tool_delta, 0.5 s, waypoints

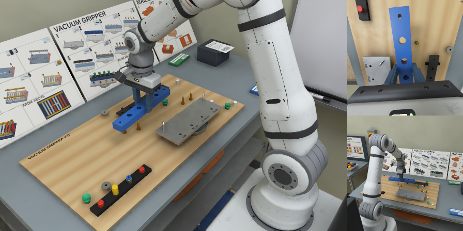R -93 568 807, -1 100 0, -83 -1 55, 36. Base. Camera 680, 0 60 80, 100 -1 0

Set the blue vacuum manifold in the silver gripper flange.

R389412501500499510464 B500500500
